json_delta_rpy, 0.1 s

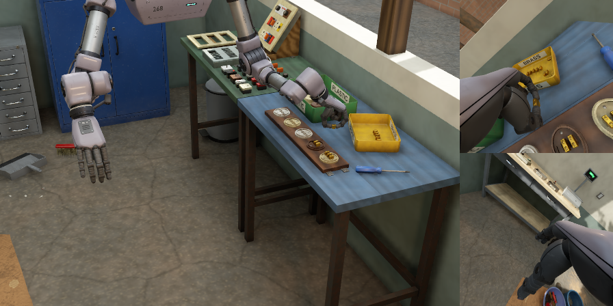R 592 -425 998, 0 0 -100, 100 0 0, 96, tips 15 -12 123, 26 105 124, 5 106 125, -16 106 122, -40 102 103. L 430 457 838, 0 -1 -100, -9 -100 1, 3, tips 14 -33 108, 22 -59 111, 5 -45 63, -12 -42 56, -28 -40 51. Base. Camera 1955 -669 1820, -78 36 -50, 42 91 0

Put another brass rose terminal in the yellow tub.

{"left": {"position": {"x": 6.5, "y": 25.2, "z": -0.2}, "rotation": {"roll": 0.0, "pitch": 0.2, "yaw": -2.3}, "grip": 0.00}}
